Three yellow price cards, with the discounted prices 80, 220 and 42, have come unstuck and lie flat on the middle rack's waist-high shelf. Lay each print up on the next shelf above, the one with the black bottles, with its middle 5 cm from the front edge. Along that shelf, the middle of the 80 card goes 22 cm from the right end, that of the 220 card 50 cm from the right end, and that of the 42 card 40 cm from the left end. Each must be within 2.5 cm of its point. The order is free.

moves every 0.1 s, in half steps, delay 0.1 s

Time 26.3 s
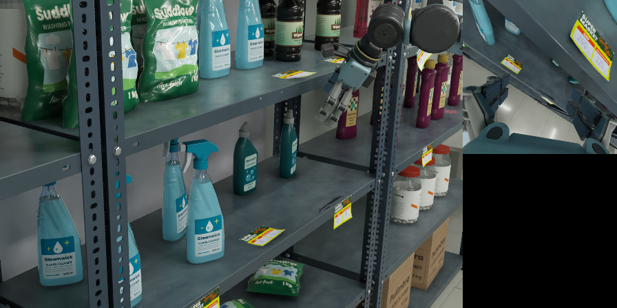C519 R557602635458581542520463591116

R476594482526470494500
R476594484526470494500
R474594484526472494500
R474594482526472494500
R474594482526472494497
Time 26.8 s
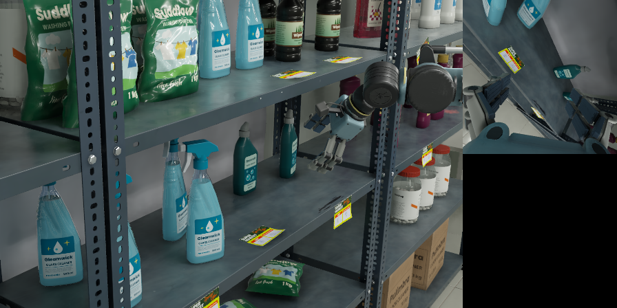C519 R550627631450572549495441581115

R476594482526472494500
R476594482526472494497
R474594482526470494500
R470596486526470494500
R466598488526472494500
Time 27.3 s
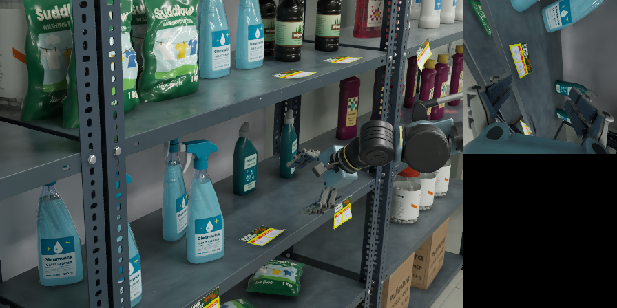C519 R543652628441562551473424559112

R462600490524472494500
R456598492522474494500
R456592498520478494500
R462570500516484494500
R474544500508490496500
